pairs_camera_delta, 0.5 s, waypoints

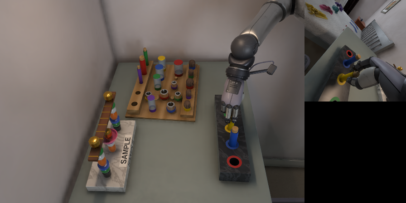R 236 44 779, 10 73 68, -45 64 -62, 11, tips 13 28 104, 20 51 105, 6 52 105, -8 36 47. Base. Camera 687, -10 -72 -68

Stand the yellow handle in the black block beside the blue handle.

position x=+0 y=+0 z=-1 grip=+12 thumb thumb_x=+0 thumb_y=-7 thumb_z=+0 index index_x=+0 index_y=+7 index_z=+0 middle middle_x=+0 middle_y=+7 middle_z=+0 ring ring_x=+0 ring_y=+0 ring_z=+2 | base forward=+0 left=+0 turn_left=+0.0
